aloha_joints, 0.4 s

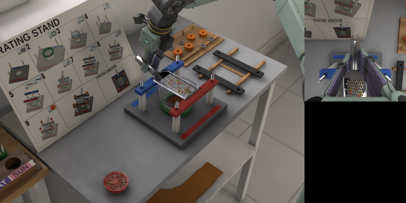R joints 23 110 -79 112 -81 88 74, 635 279 121, 24 8 -97, 29 -96 -1, 21. Torso joints 584. Base. Camera -204 772 882, 63 -38 -68, -51 -86 0
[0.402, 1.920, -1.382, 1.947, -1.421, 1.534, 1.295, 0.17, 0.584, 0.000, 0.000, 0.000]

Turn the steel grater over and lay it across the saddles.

[0.402, 1.920, -1.382, 1.947, -1.421, 1.534, 1.295, 0.28, 0.584, 0.000, 0.000, 0.000]
